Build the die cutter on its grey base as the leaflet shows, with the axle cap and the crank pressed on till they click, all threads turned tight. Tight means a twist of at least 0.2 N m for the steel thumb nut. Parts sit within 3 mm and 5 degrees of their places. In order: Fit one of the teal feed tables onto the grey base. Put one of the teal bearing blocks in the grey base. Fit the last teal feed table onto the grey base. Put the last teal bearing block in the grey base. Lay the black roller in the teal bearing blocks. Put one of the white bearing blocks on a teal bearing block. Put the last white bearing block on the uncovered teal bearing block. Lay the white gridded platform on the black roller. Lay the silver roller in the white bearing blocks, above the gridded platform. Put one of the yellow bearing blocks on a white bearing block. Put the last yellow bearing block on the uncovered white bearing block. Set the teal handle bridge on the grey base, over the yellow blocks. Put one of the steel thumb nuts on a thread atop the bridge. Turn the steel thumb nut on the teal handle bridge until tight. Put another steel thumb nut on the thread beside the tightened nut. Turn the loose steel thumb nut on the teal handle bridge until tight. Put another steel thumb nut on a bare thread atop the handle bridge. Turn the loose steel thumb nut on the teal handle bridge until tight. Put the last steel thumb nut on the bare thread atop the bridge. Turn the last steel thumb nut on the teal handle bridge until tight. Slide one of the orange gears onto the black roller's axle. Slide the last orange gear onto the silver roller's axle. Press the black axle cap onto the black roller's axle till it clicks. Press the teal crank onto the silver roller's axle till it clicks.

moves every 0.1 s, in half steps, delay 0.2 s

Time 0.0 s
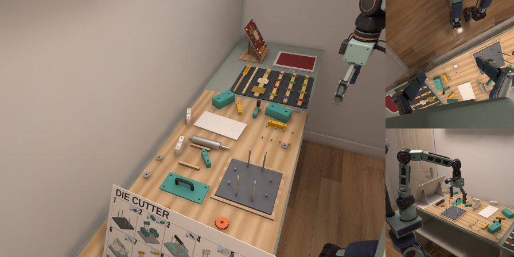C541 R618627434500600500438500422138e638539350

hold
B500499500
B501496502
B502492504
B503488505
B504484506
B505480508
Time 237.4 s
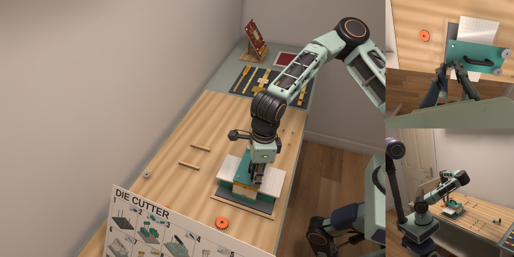C541 R543673386500600500504500600024e609586442

R500500500500508500500
R500500500500548500500
R500502500500588500500e505468484
R500502500500604500500
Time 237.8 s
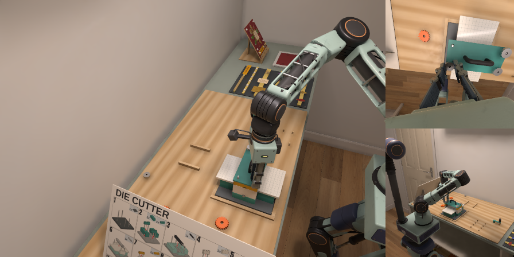C541 R543673386500600500511500599023e610584441

R500502500500608500500
R500502500500610500500e506458471
R500502500500610500500
R500502500500610500500
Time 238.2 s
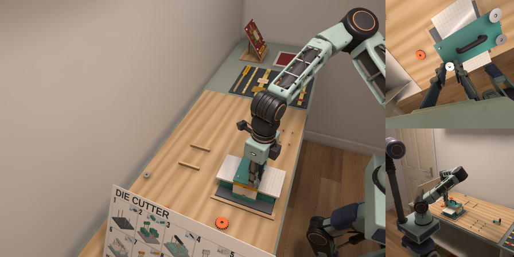C541 R544673386500600500578500562023e611575435

R498502499500610500500e504458461
R498502499500608500500
R498502499500610500500e503462460
R498502499500610500500
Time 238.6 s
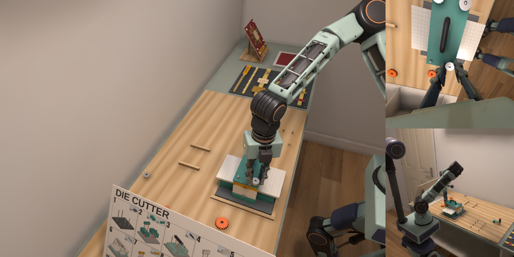C541 R544673386500600500599500485023e612565426

R498502499500608500500
R498502499500608500500e500466453
R498502499500608500500
R498502499500610500500e498472452
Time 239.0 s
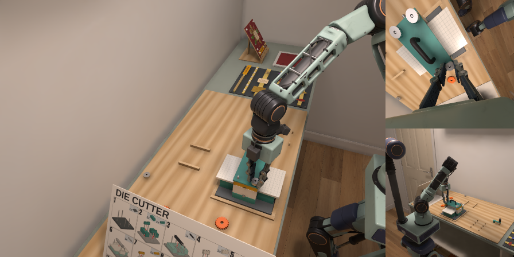C541 R544673386500600500556500417023e612557416

R498502499500610500500
R498502499500608500500e498480457
R498502499500610500500
R497502501500610500500
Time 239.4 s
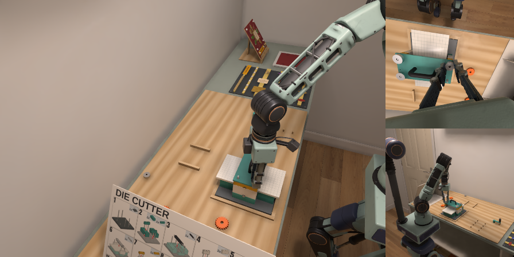C541 R544673386500600500476500403023e612551406

R497502501500608500500e495488465
R497502501500608500500
R497504501500610500500
R499504502500610500500e497492470
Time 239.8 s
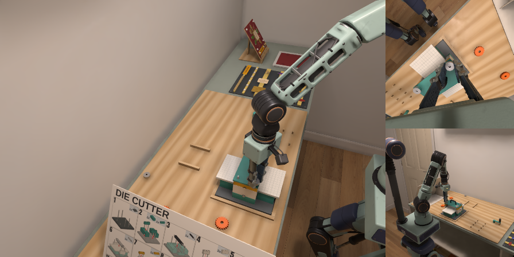C541 R544673386500600500412500452023e611548398

R499504502500610500500
R499504502501608498500
R500504500501608498500
R500504500501610498500e496496479
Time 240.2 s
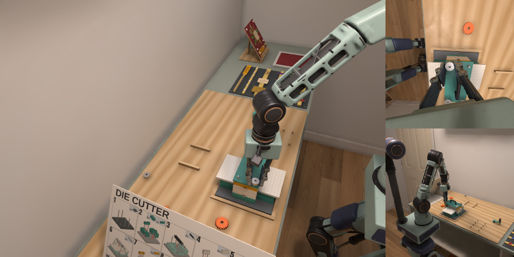C541 R544673386499600500405499532023e611546391

R500504500501602498500
R500504500500564500500
R500504500500522500500
hold
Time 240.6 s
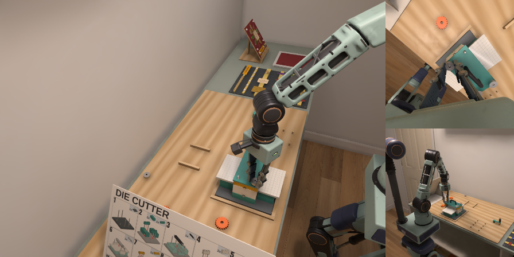C541 R543673386499600500454500589023e610545387

hold
R500504500500498500511
hold
hold
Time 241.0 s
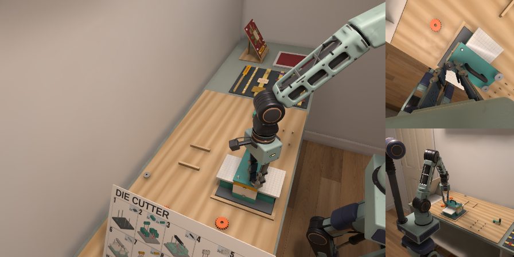C541 R543673386499600500458500591023e610545386

hold
R503500499501476498500
R500500500501434498500
R500500500500406500500e502504524
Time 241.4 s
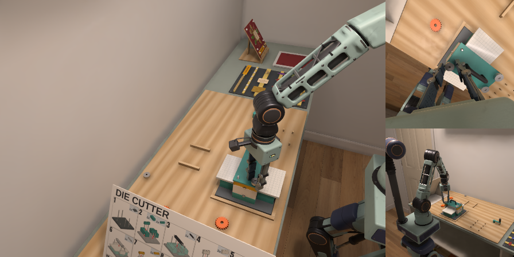C541 R543673386499600500455500589035e610546387

R500500500500398500500
R500500500500398500500
R500500500500396500500
R500500500500396500500e504508533
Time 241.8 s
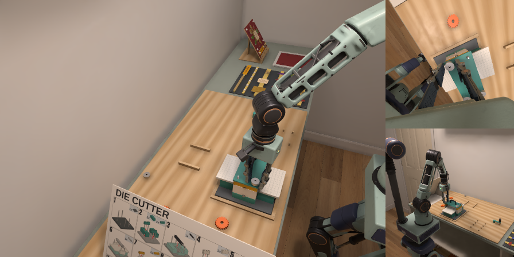C541 R543673386500600501409499541034e610546392

R500500500498396499500
R500500500498396499500
R500500500500396500500
R500500500500396500500e503512534
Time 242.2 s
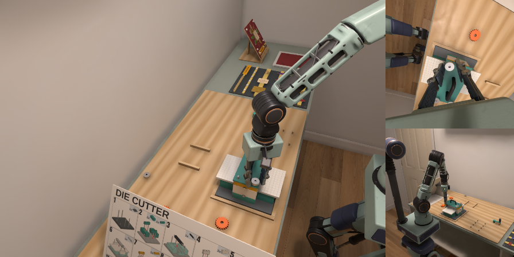C541 R543673386500600500407500464034e611548398

R500500500500398500500
R500500500500398500500e503518541
R501500498500398500500
R499500502500396500500
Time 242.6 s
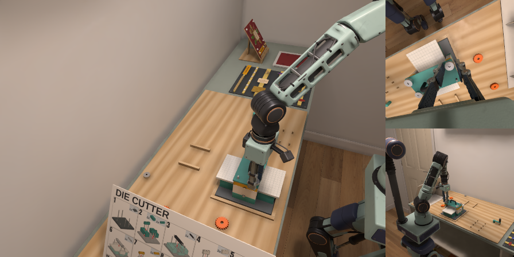C541 R543673386500600500460500408034e612551406

R500500500500394500500e500526547
R500500500500398500500
R502500501500398500500
R500500500500396500500e498536547
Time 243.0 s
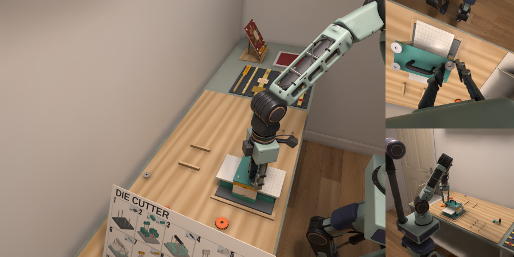C541 R543673386499600500537500407034e612557416

R500500500500396500500
R499500502500398500500
R500500500500396500500e495542544
R500502500500396500500
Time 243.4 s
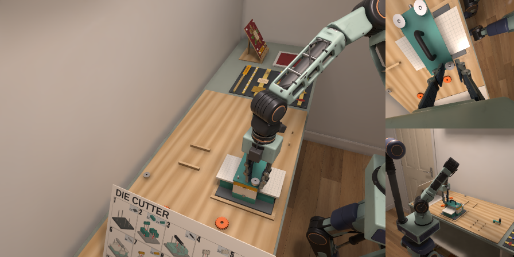C541 R543673386499600500591501459034e612564426

R500502500500396500500
R501500498502396501500e493542535
R500500500502396501500
R499500502500398500500
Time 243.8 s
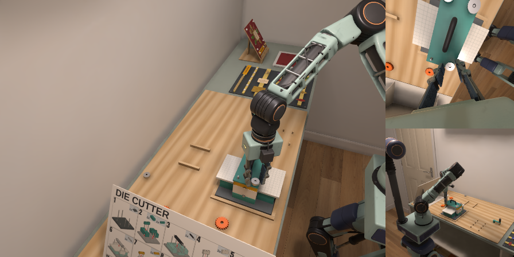C541 R544673386500600500593500536034e611574434

R500500500501396498500e494544526
R500500500500396500500
R500500500500398500500
R500500500500398500500e491540520
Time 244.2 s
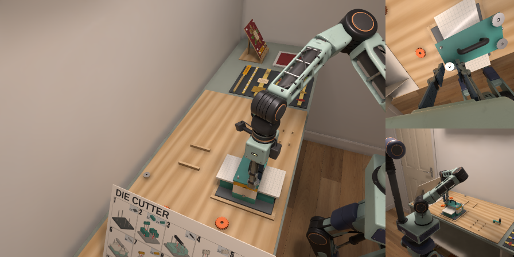C541 R544673386500600500540500592034e610583440

R499500497500396500500
R499502502500420500500
R500500500502460501500
hold
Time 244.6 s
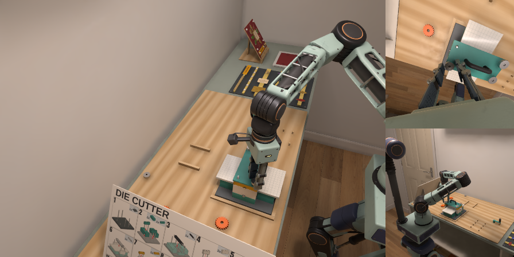C541 R543673386499600500466500594034e609590444

hold
R500500500500502500466
hold
hold
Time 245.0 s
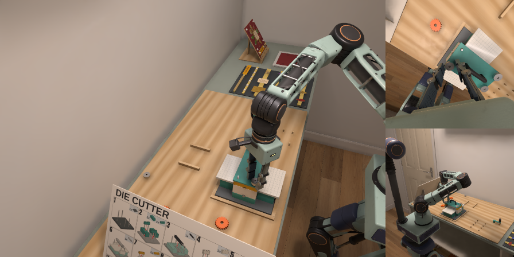C541 R543673386499600500457499590034e608590444

hold
hold
hold
R499500502500524500500e500500500
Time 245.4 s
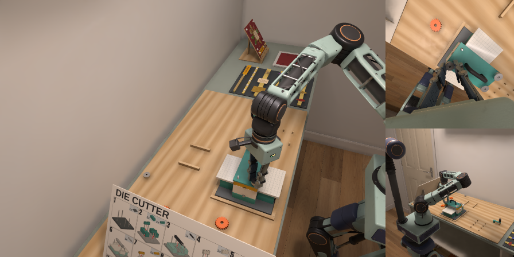C541 R543673386499600500457499590023e608590444

R499500502500564500500
R499500502500592500500
R499500502500604500500e507460481
R500500500498606499500
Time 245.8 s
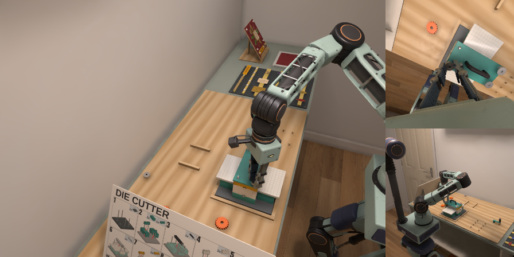C541 R543673386499600500487499599023e609586442

R500500500498604499500
R500500500500604500500e507460476
R500500500500604500500
R500502500500604500500
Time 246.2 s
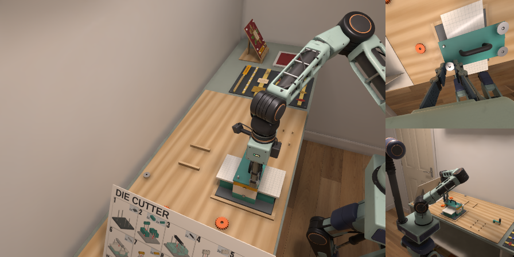C541 R543673386500600500561500579023e610578437

R500502500500604500500e505458468
R500502500500604500500
R499502497500604500500e502460462
R499502497500604500500
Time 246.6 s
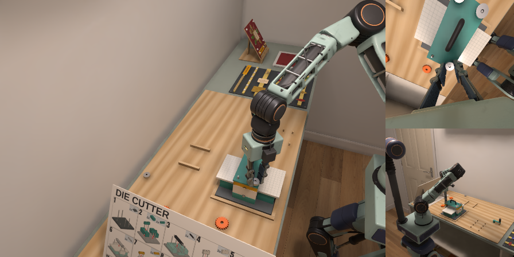C541 R544673386500600500599500512023e612568430

R498502499500604500500e502464457
R498502499500604500500
R498502499500604500500e499468455
R498502499500604500500
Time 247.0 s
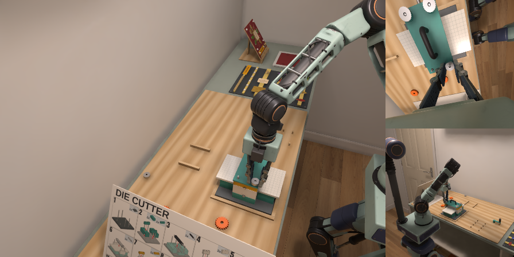C541 R544673386500600500579500438023e612560421

R498502499500604500500
R498502499500606500500e496476456
R498502499500606500500
R498502499500604500500
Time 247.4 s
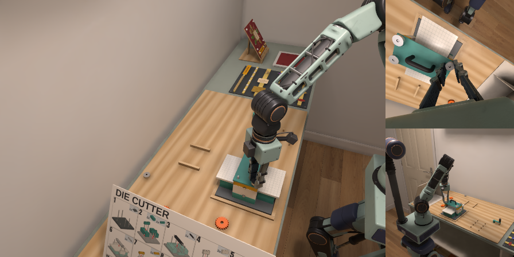C541 R544673386499600500512500401023e612554411

R497502501500602500500
R497502501500604500500e495488465
R497502501500606500500
R497502501500604500500
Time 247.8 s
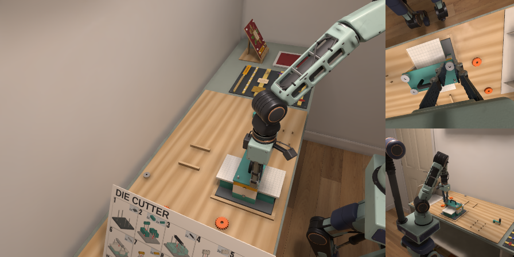C541 R544673386499600500438500422023e612549402

R497502501500604500500
R499502502500604500500e495492474
R499502502500604500500
R499502502500604500500
